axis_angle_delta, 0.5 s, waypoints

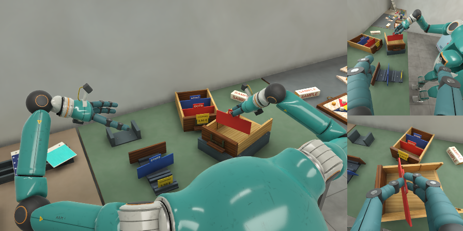R 510 -316 192, 69 18 -70, 29 -96 5, 0, tips 0 -9 144, 12 5 146, -12 6 146. L 448 170 362, -7 -89 -45, -99 2 12, 126, tips 0 75 145, 12 -74 147, -12 -74 147. Base. Camera -421 349 970, 75 -32 -57, -41 -91 -3

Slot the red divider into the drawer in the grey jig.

right position: -0.1 0.2 0.2; rotation: -0.73 -0.48 -0.49 3.4; thumb: 0.0 1.6 -0.8; index: 0.0 -1.6 -0.8; middle: 0.0 -1.4 -0.7
left position: 0.0 0.0 0.0
base: 0.0 0.0 0.0
